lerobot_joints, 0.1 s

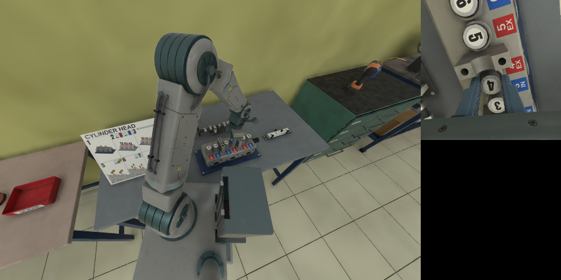R joints 110 29 -16 116 12 37 -144, -187 -373 149, 0 0 -100, -16 99 0, 27. Torso joints 605. Base. Head -89 54. Camera -75 77 767, 1 -58 -81, -100 -2 0
{"j1.pos": 110.4, "j2.pos": 28.8, "j3.pos": -15.9, "j4.pos": 116.1, "j5.pos": 12.4, "j6.pos": 36.7, "j7.pos": -143.6, "grip.pos": 24, "t1.pos": 605.3, "forward.pos": 0.0, "left.pos": 0.0, "turn_left.pos": 0.0, "pan.pos": -88.7, "tilt.pos": 54.3}

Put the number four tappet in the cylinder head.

{"j1.pos": 110.6, "j2.pos": 29.4, "j3.pos": -15.6, "j4.pos": 116.5, "j5.pos": 12.8, "j6.pos": 35.7, "j7.pos": -143.8, "grip.pos": 15, "t1.pos": 605.3, "forward.pos": 0.1, "left.pos": 0.0, "turn_left.pos": 0.0, "pan.pos": -88.6, "tilt.pos": 54.3}
